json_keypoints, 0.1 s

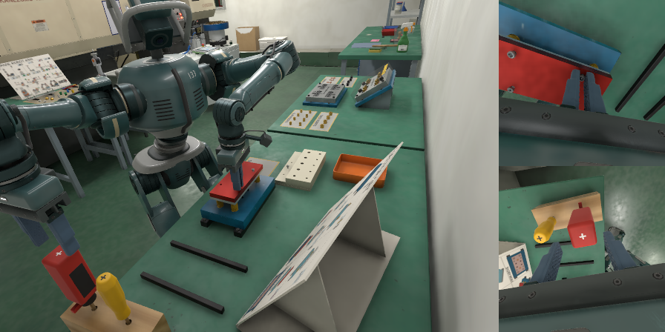R 493 -444 252, 0 1 -100, -88 -48 0, 62. L 436 -33 119, 0 0 -100, 50 -86 0, 8. Base. Camera 963 -400 565, -67 53 -52, 65 75 -9
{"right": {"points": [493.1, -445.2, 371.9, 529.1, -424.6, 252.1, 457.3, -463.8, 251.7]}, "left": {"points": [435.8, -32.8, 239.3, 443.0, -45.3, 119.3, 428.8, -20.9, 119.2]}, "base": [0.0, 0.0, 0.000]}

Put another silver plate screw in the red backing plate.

{"right": {"points": [493.4, -445.5, 371.6, 529.4, -424.8, 251.8, 457.5, -464.1, 251.4]}, "left": {"points": [435.7, -32.8, 239.3, 446.7, -51.8, 119.3, 425.0, -14.4, 119.2]}, "base": [-0.3, 0.1, 0.000]}
